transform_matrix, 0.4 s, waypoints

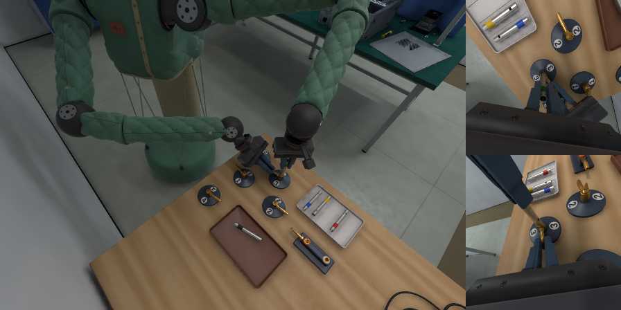R 498 638 31, 22 76 -60, 89 -41 -19, 8. L 518 680 106, 1 0 -100, 24 -97 0, 12. Camera 946 575 735, -56 -10 -82, -20 98 2
right matrix: 0.398 0.890 0.224 0.498 0.495 -0.413 0.764 0.638 0.773 -0.193 -0.605 0.031; gripper: 0.008
left matrix: 0.972 0.235 0.006 0.518 0.235 -0.972 0.000 0.680 0.006 0.001 -1.000 0.106; gripper: 0.012

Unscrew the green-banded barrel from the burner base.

right matrix: 0.399 0.888 0.229 0.499 0.494 -0.418 0.762 0.638 0.773 -0.191 -0.605 0.031; gripper: 0.000
left matrix: 0.405 0.914 -0.008 0.517 0.915 -0.405 0.003 0.680 -0.001 -0.009 -1.000 0.106; gripper: 0.000
